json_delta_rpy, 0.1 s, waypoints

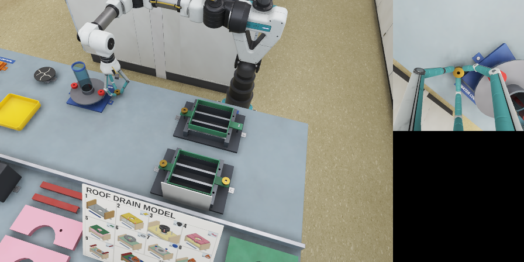R 406 -581 866, 0 0 -100, 30 -95 0, 24, tips 0 -18 198, 16 8 198, -16 9 198. Base. Camera 1179 -15 1861, -55 -11 -83, -27 96 5

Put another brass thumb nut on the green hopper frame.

{"arm": {"position": {"x": 0.0, "y": 0.0, "z": 20.0}, "rotation": {"roll": -0.1, "pitch": -0.1, "yaw": 0.0}, "grip": 0.05, "thumb": {"thumb_x": 0.0, "thumb_y": 8.1, "thumb_z": -2.6}, "index": {"index_x": -13.7, "index_y": -6.7, "index_z": -4.8}, "middle": {"middle_x": 14.1, "middle_y": -7.4, "middle_z": -5.3}}, "base": {"forward": 0.1, "left": -0.1, "turn_left": 0.0}}
